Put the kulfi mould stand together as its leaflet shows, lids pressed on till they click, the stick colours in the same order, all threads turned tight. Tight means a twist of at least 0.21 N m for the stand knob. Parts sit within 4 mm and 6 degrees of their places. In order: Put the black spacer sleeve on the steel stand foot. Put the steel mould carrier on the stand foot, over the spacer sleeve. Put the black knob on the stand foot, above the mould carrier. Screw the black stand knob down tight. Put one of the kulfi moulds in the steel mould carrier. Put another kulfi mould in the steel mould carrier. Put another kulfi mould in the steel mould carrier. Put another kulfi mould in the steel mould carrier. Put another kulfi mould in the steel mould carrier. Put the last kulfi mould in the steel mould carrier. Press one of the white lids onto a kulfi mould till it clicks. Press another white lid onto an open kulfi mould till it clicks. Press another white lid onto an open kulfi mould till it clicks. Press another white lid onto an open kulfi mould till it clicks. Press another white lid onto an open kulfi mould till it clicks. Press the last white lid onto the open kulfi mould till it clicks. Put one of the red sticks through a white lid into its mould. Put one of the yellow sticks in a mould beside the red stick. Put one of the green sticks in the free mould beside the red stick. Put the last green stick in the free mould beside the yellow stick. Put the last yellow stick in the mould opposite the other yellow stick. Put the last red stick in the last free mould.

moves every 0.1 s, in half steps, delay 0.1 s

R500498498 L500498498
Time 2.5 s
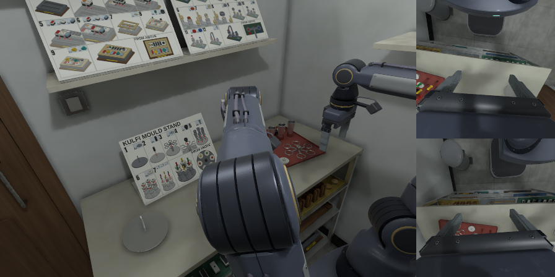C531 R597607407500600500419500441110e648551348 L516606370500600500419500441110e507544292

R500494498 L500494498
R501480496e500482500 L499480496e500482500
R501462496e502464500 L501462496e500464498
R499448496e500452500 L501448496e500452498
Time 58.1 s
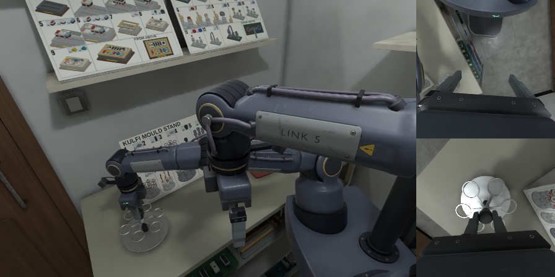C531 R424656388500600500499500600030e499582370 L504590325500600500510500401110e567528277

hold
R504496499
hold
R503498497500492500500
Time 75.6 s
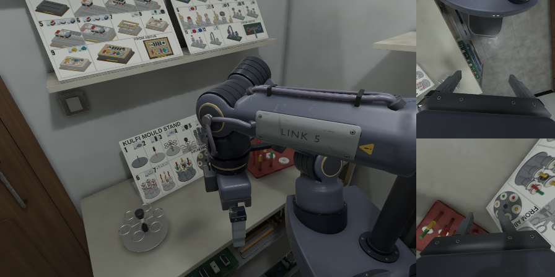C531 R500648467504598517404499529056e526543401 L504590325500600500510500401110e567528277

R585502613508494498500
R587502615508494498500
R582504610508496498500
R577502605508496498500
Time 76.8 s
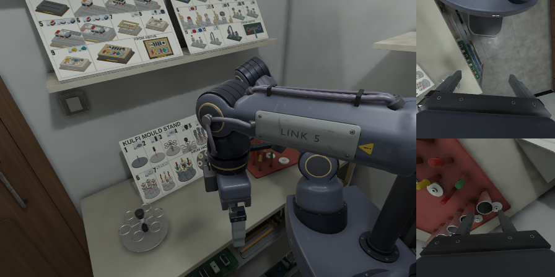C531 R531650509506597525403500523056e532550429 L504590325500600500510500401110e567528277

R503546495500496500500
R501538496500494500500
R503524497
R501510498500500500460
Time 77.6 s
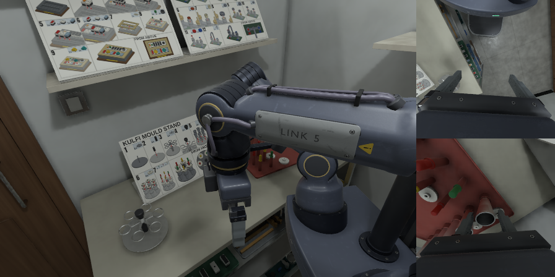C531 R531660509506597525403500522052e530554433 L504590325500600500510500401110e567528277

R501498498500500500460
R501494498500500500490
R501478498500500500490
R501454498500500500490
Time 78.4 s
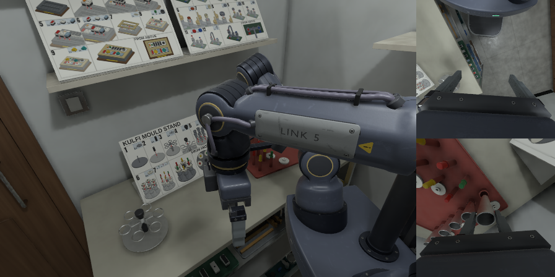C531 R529642506505597526402500520043e534546426 L504590325500600500510500401110e567528277

R438460381500472500500
R432476374500468498500
R428486373500466498500
R428488373500468500500
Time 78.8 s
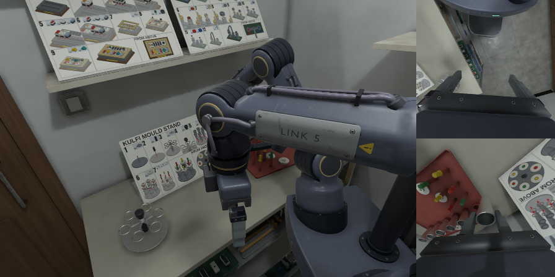C531 R516634482500596526400500500043e543534410 L504590325500600500510500401110e567528277

R427486376500468500500e517482434
R422486375498468500500e509488434
R417486380498468500500e500494442
R416486383500468500500e498498449
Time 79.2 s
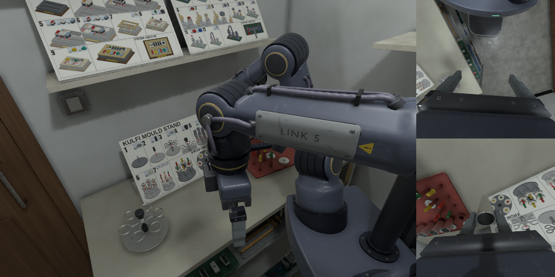C531 R500632457494597525403500477043e547530396 L504590325500600500510500401110e567528278

R411486386500466500500e491504453
R410486390500466500500
R404486392498466500500
R402484394498466500500
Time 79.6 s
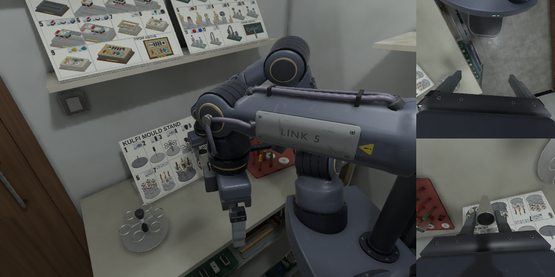C531 R482629435489596524411501455043e545531386 L504590325500600500510500401110e567528278

R397486397498466500500
R394486402500468502500
R391486407500468502500
R388484410500468500500
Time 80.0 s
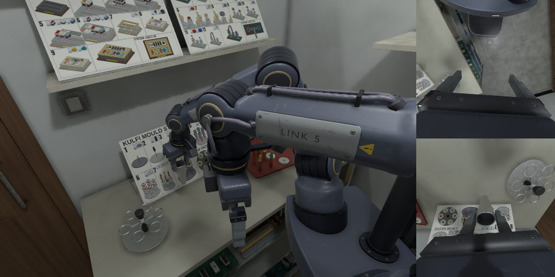C531 R460627414484597520423501436043e538535379 L504590325500600500510500401110e567528277

R386486412498468500500
R387488416499468502500
R383486417499466502500
R382490420500468502500
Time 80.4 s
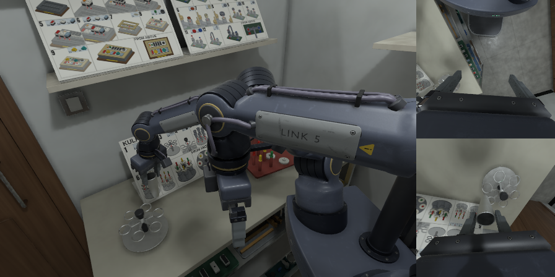C531 R437624396480597516440500420043e525544375 L504590325500600500510500401110e567528277

R392502429500470502500
R402514435500474502500
R427526454499480502500
R456536472498488500500
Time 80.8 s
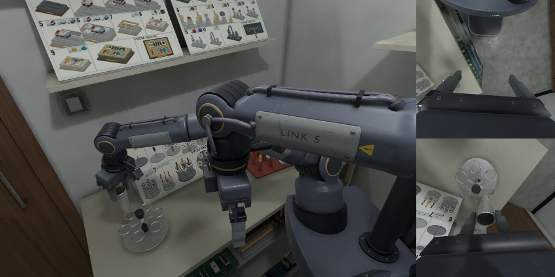C531 R415625381477597512457501410043e509561373 L504590325500600500510500401110e567528277

R483528490
R498510499500498502500
hold
hold
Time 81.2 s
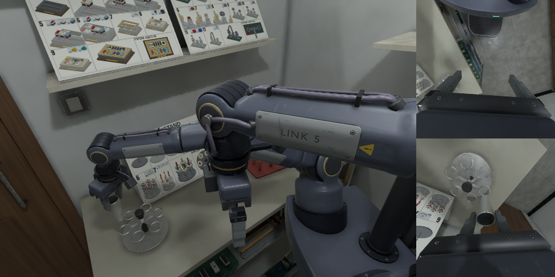C531 R411630379476597510461500408043e504570374 L504590325500600500510500401110e567528277

hold
hold
R502514500
R502534500
R502560500
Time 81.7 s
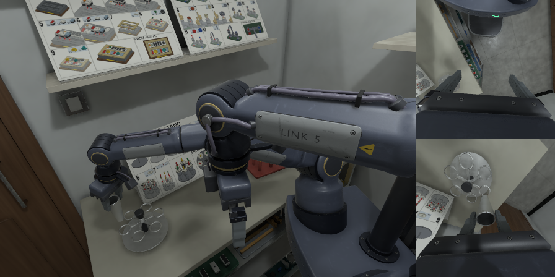C531 R411632379476597510461500408043e504570374 L504590325500600500510500401110e567528277

R502578500e490526486
R504586499
R504584501
R502564501
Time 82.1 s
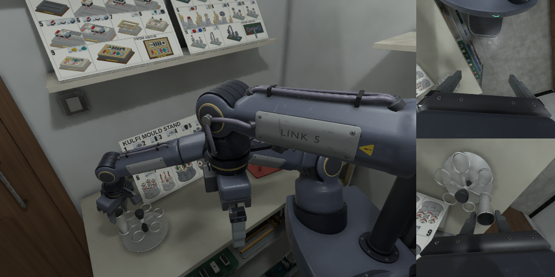C531 R411648379476597510461500408043e502574372 L504590325500600500510500401110e567528277

R502542500
R502526500
R504520499
R502510501
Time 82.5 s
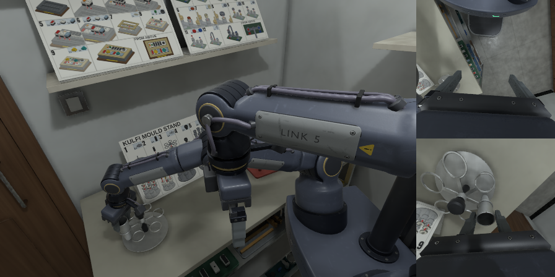C531 R411657379476597510461500408043e501578371 L504590325500600500510500401110e567528277

hold
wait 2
R502496500500500500511
hold
hold
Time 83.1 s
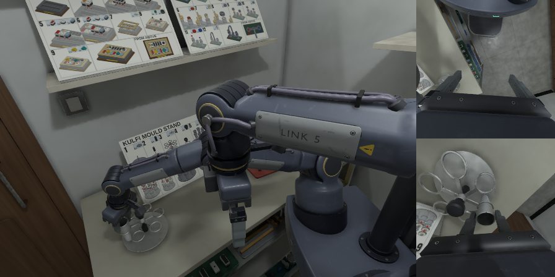C531 R411658379476597510461500408043e500579371 L504590325500600500510500401110e567528277

hold
hold
R504494499
R504480499
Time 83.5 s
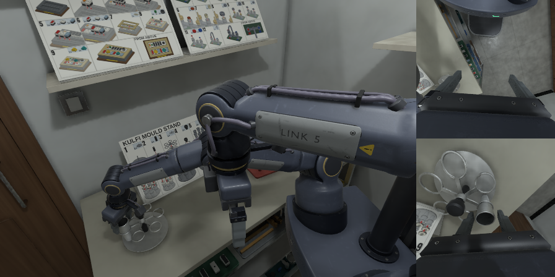C531 R411658379476597510461500408054e500579371 L504590325500600500510500401110e567528277

R507460502
R522440521
R544430545500500498503
R570450569497502497500
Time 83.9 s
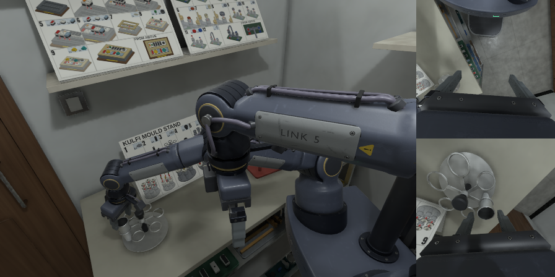C531 R412651381476597510461500408054e502574372 L504590325500600500510500401110e567528277

R589480587497500495500
R599502595499500494500e542430537
R599504595499500494500
R599502595499500494500
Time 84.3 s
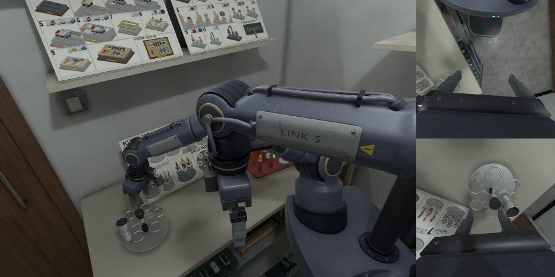C531 R428646397479597509461500408057e512557379 L504590325500600500510500401110e567528277

R597502596499500494500
R600502597499500494500
R599502595499502494500
R600502597499500494500
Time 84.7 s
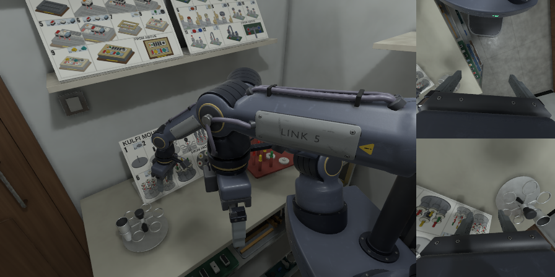C531 R448647417482598507461500408057e521546390 L504590325500600500510500401110e567528277

R600502597499500494500
R597502596499500494500
R599502593499500494500
R599502593499500494500e535490549
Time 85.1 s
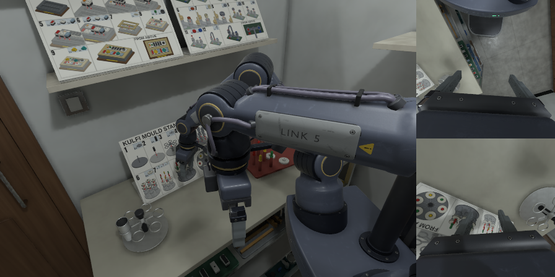C531 R468647437486599506461500408057e530540403 L504590325500600500510500401110e567528277

R600502597497502495500
R597502596497502495500
R599502595499500494500
R599502593499500494500
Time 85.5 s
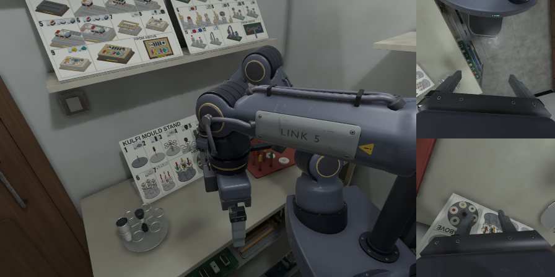C531 R488648457489599504460499408057e537538414 L504590325500600500510500401110e567528277

R597502594499500494500
R597502596499500494500
R599502593
R599500595499500496500
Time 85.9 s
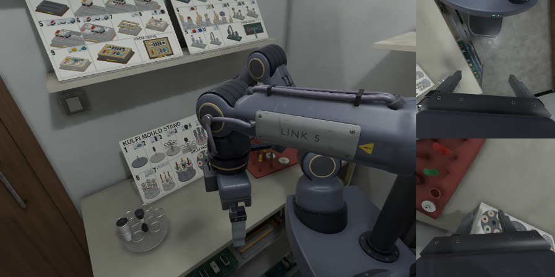C531 R507649476493600502461500408057e542540423 L504590325500600500510500401110e567528277

R597500594499500494500
R599502593499500494500
R599504593499500494500
R597502594e500544558
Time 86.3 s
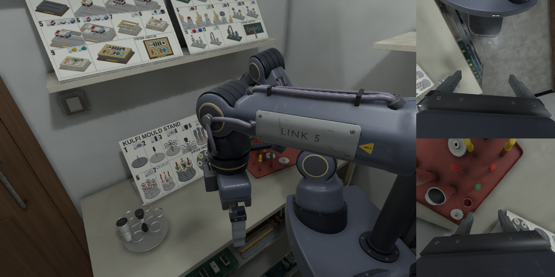C531 R527650496496600501461499408057e544545433 L504590325500600500510500401110e567528277

R586502584499500496500e501546555
R569500565
R544500539500500498500
R523498519
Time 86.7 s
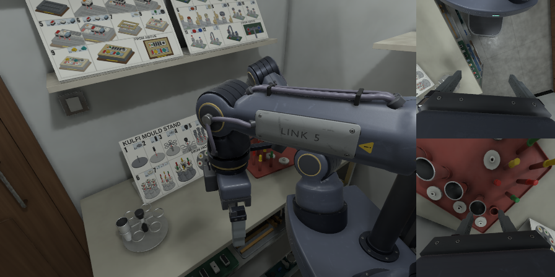C531 R544651513499600500461499408057e545553444 L504590325500600500510500401110e567528277

hold
hold
hold
hold
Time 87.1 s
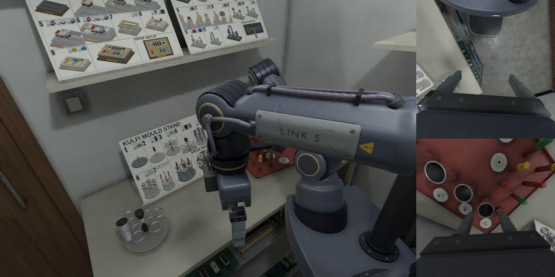C531 R547651516500600500461499408057e546555446 L504590325500600500510500401110e567528277

R503518497
R503538497
R503546497502498500500
R501538498502496500500
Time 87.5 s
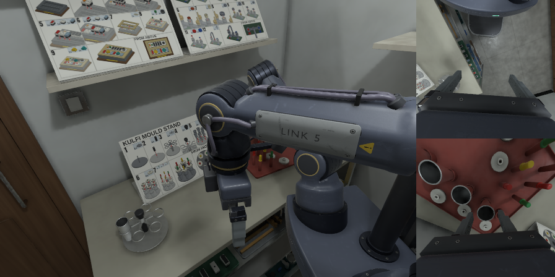C531 R547656515500600500461500408057e545557448 L504590325500600500510500401110e567528277

R501524498
R501512498500498500460
R501502498500502500460
R501498498500506500460
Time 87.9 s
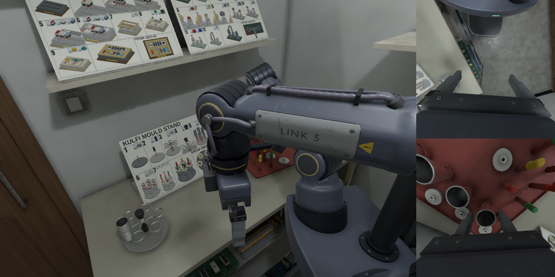C531 R547660515500600500463500407056e544559449 L504590325500600500510500401110e567528277

R502498500500504500460
R502498500500502500490
R501498498500500500490
R503494497500500500490
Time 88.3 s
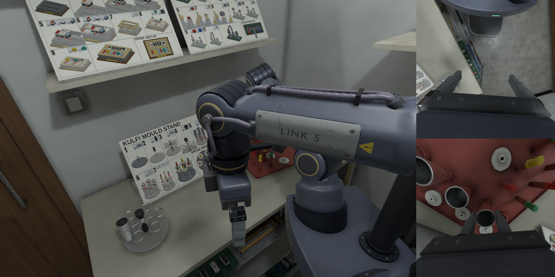C531 R547660516500600500460500408042e544559449 L504590325500600500510500401110e567528277

R503478497
R501458498
R494424493
R485400479
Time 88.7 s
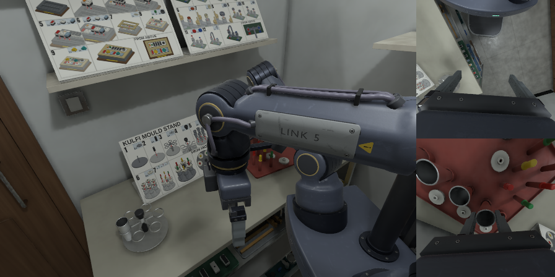C531 R547655515500600500460500408042e545557448 L504590325500600500510500401110e567528277

R461408450
R435440419
R416466399
R412482394
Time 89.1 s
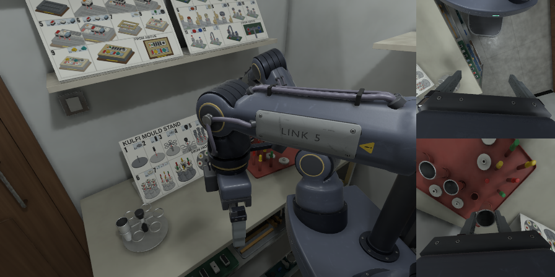C531 R537639504500600501460501408042e547546437 L504590325500600500510500401110e567528277

R412490392
R412492394
R412492392e501478452
R413492396
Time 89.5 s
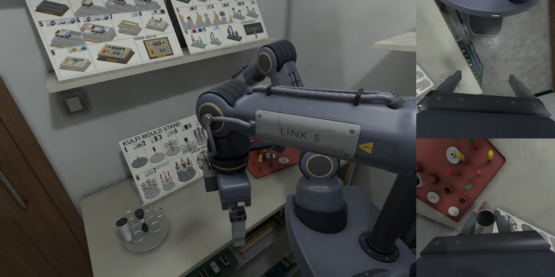C531 R519637482500600500460501408042e550537425 L504590325500600500510500401110e567528278

R415492395
R412492394
R412492392
R412494392
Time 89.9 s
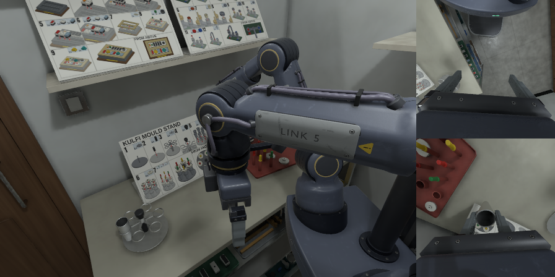C531 R500636461501600500460501408042e549534417 L504590325500600500510500401110e567528278

R412492394
R415492395
R412492394
R412492394
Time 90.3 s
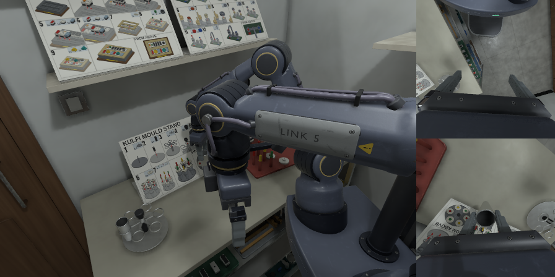C531 R482635439501600500460500408042e542535409 L504590325500600500510500401110e567528278

R412492394
R413492396
R412492394
R415492395
